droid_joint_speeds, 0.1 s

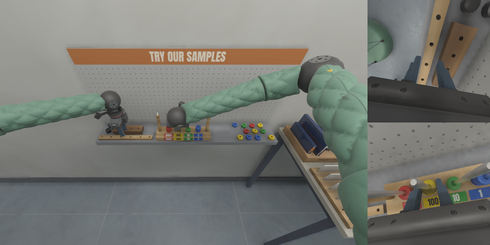R joints 91 24 -115 113 -137 72 105, 736 26 72, 57 0 -82, 0 -100 0, 31. L joints 77 59 -94 110 78 -78 -38, 705 328 60, 0 -1 -100, 100 0 0, 34. Torso joints 758. Base. Head 0 44. Camera 148 3 671, 72 -1 -70, -1 -100 0

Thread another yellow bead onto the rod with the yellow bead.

[0.08, -0.03, -0.06, 0.03, 0.01, 0.00, 0.07, 0.58, 0.04, 0.01, 0.02, 0.02, 0.04, -0.04, 0.00, 0.69, -0.037, 0.000, 0.000, 0.00, 0.00, 0.00]
